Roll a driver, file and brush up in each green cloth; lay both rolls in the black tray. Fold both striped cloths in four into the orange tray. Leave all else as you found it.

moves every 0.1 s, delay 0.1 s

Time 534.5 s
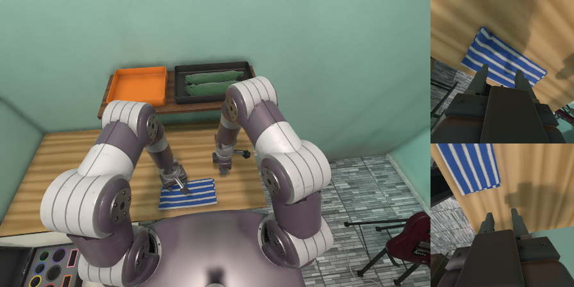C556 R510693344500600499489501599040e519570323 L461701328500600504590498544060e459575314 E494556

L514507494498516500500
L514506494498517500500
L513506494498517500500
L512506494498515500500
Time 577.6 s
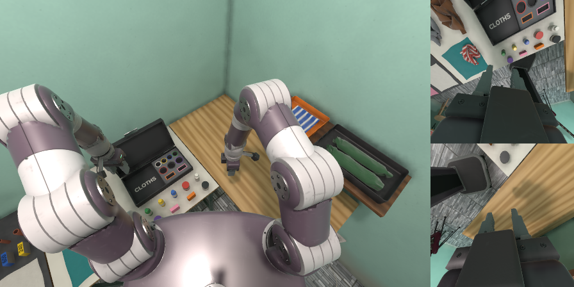C556 R529693341500600499506501600040e535570319 L416673341500600500600500493041e434557307 E504556

E641502
E648502
E644503
E629502
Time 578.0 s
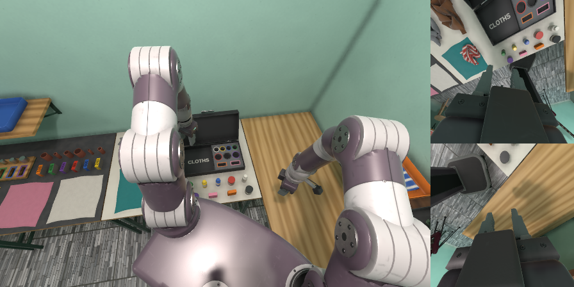C557 R586693306500600500562501578040e578570284 L493673371500600500578500438041e489557332 E539557

E604502
E571501
hold
hold
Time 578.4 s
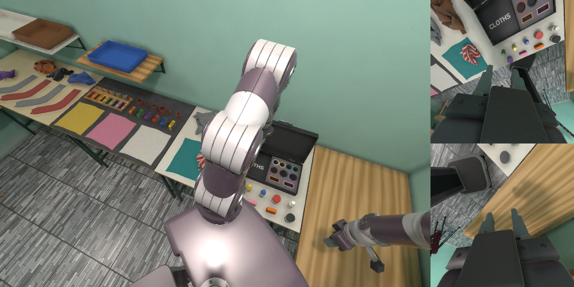C557 R609693264499600500589501545040e593570247 L552673361500600500544500410041e532557328 E564557

hold
hold
hold
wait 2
R500501499 L500500499
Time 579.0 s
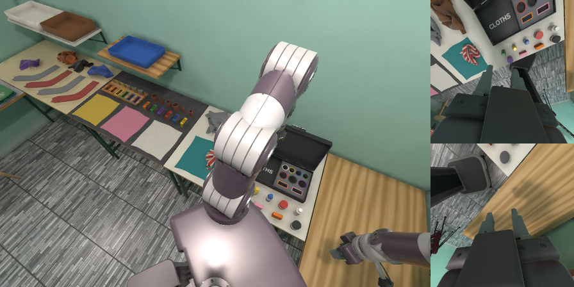C557 R610693260499600500591501542040e593570244 L556673360500600500541500409041e535557327 E566557

R500506499e500507500 L500505499e500507500
R499512498e500513500 L499512498e500514500
R499518498e500519500 L499519498e501519501
R500524499e502524502 L499524499e502523503
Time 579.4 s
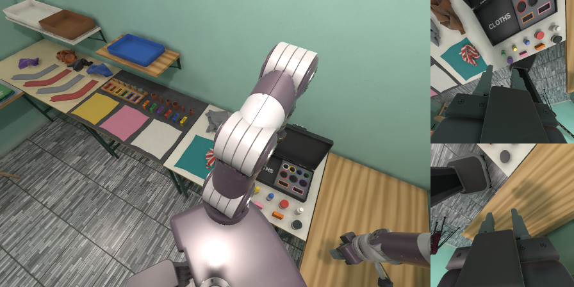C557 R610694260499600500591501542040e593570244 L556674360500600500541500409041e535558328 E566557

R499524499e502524502 L500523499e501523502
R499520499e500521500 L500519499e500520500
R499519499e500521500 L499519498e500520500
R499519498e500520500 L499519498e500521500
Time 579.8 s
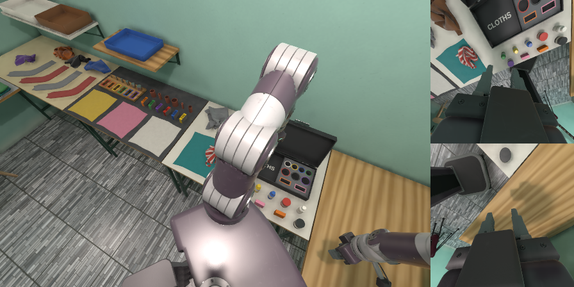C557 R610695260499600500591501542040e594571245 L556675359500600500541500409041e536558328 E566557

R500520498e500521500 L499519499e500521500
R500520499e500521500 L499519499e500521500
R500519499e500520500 L500519499e500520500
R499519499e500520500 L500519499e500520500
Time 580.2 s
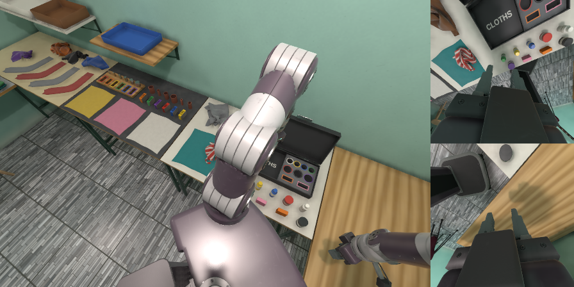C557 R610695260499600500591501542040e594571245 L556674360500600500541500409041e536558328 E566557

R499516499e499518499 L499516498e499518498
R499510499e498512498 L499509498e498513497
hold
hold
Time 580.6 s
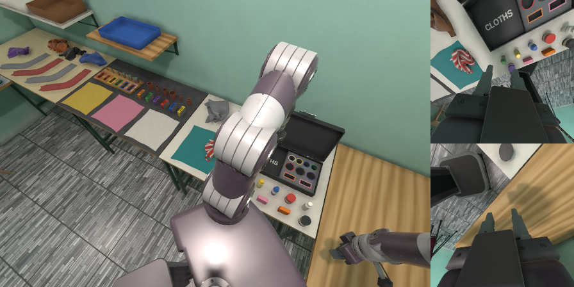C557 R610693260500600500591501542040e593570244 L556672359500600500541500409041e535557327 E566557

hold
hold
L500500499
L495501501500498500506
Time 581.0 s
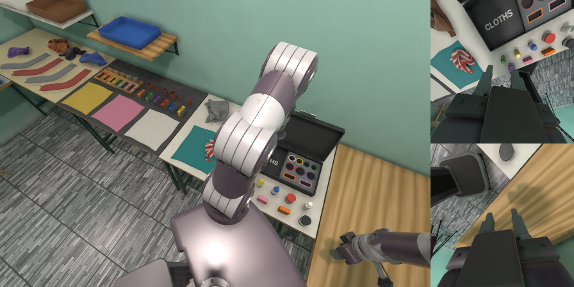C557 R610693260499600500591501542040e593570244 L556673360500600500541500409041e535557327 E566557

L482504505500494500500
L471507509500490500508
L466508511500488500500
L466508512501487500507
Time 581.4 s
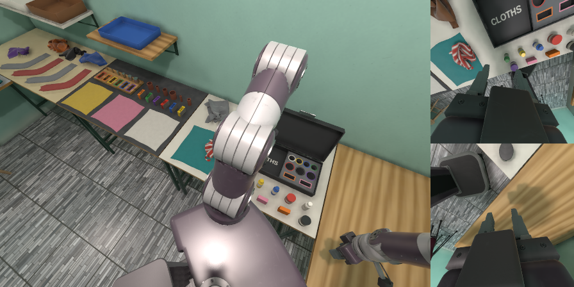C557 R610693260499600500591501542040e593570244 L546676363500600500553500415055e530559331 E566557

L467508512501487500500
L467508512500487500508
L466508511500487500500
L467509511501488501500
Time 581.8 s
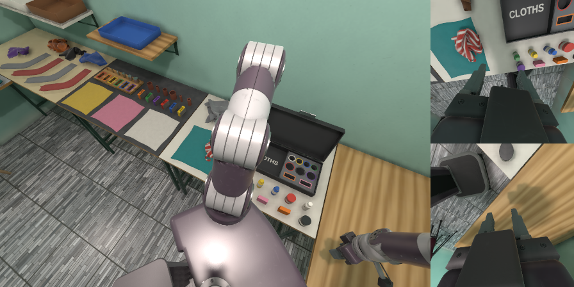C557 R610693260499600500591501542040e593570244 L531680369501600499569499428070e522561337 E566557

L469512509501490501500
L470515507501491500504
L471517506501491500500
L471517506501491501500
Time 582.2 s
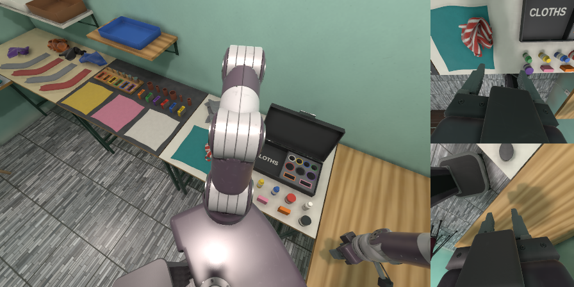C557 R610693260499600500591501542040e593570244 L518687373501600500579499439074e514567342 E566557

L471517505500491501500
L472517506500491501504
L471517506501491501500
L471517505501491500500
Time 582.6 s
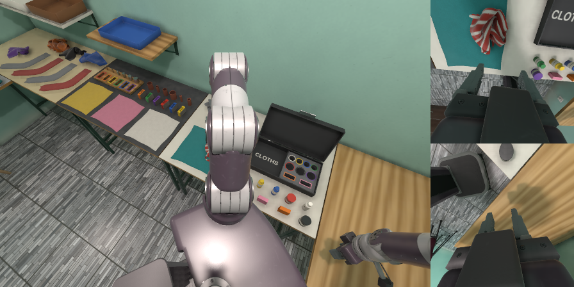C557 R610693260499600500591501542040e593570244 L505695376500600500587500450078e506574347 E566557

L471517505500491500500
L475514505500492501500
L486507503501495501500
hold
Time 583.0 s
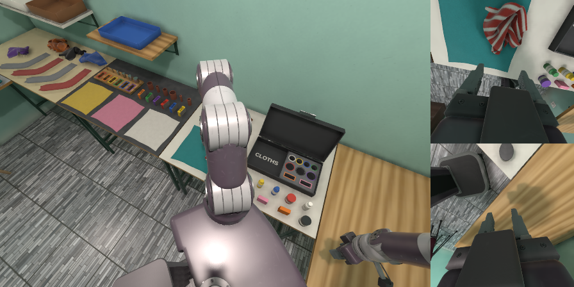C557 R610693260500600500591501542040e594570244 L496701378500600500592500460078e500580350 E566557

hold
hold
hold
hold
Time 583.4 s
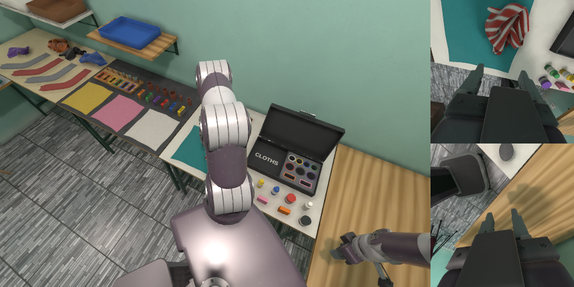C557 R610693260499600500591501542040e593570244 L495701378500600500592500460078e499580350 E566557

hold
hold
L497509498500500500494
L495519498500500500487
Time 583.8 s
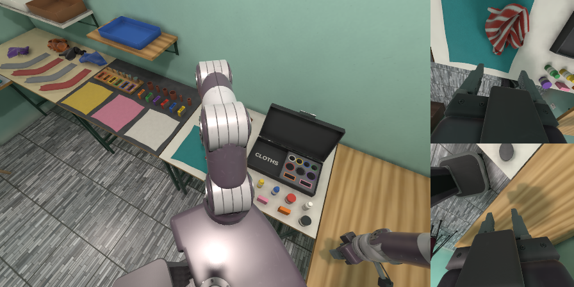C557 R610693260499600500591501542040e593570244 L495703378500600500592500460077e499581351 E566557

L494523497
L493523497500500500492
L493523497
L494522496500500500493
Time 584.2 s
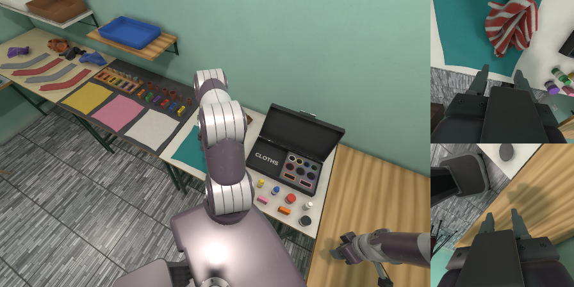C557 R610693260500600500591501542040e594570244 L492714377500600500592500460057e497591353 E566557

L495522496
L495520497501500500500
L496512498
hold
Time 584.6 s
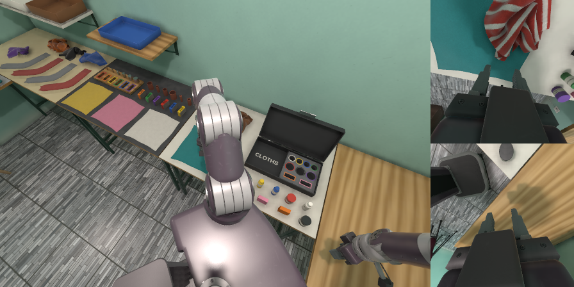C557 R610693260499600500591501542040e594570244 L490722376500600500592500460050e495598355 E566557

hold
hold
L512498503500494500503
L524498508500488500505
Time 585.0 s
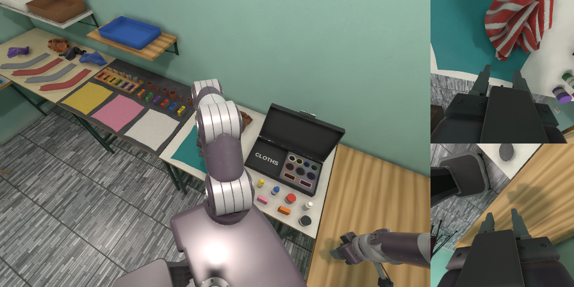C557 R610693260500600500591501542040e594570244 L493722377500600500593500464053e497598355 E566557

L528498510500486500500
L528498510500486500500
L528498509500486500500
L528498508500486500505
